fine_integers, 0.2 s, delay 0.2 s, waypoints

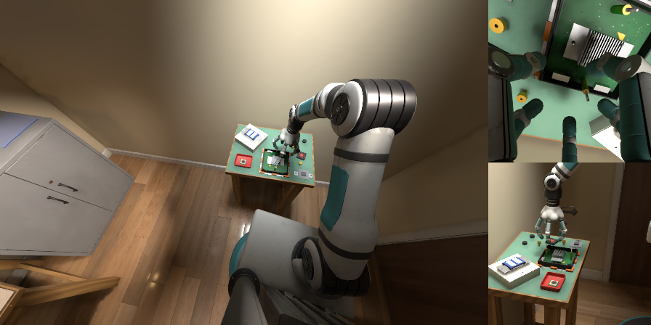R 579 160 98, 0 4 -100, 45 89 3, 76, tips 0 -52 147, 40 -13 147, 26 35 147, -25 34 147, -40 -13 147. Camera 7 209 834, 48 16 -86, 31 -95 0
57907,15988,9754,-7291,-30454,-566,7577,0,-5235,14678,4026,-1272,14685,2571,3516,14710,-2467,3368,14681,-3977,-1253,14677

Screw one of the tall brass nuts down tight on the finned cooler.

60001,14839,9434,-3027,-31237,-358,4175,0,-3491,14683,2143,-761,14699,1468,1959,14719,-1367,1807,14695,-2183,-685,14690
